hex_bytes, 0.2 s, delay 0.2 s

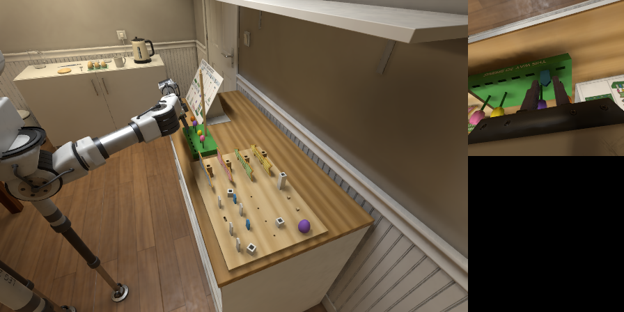R -249 603 1020, 25 96 9, -37 1 93, 27. Base. Camera 1498, 0 62 78, 100 -1 0

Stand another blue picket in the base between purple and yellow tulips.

76474460B800800800C17800800800
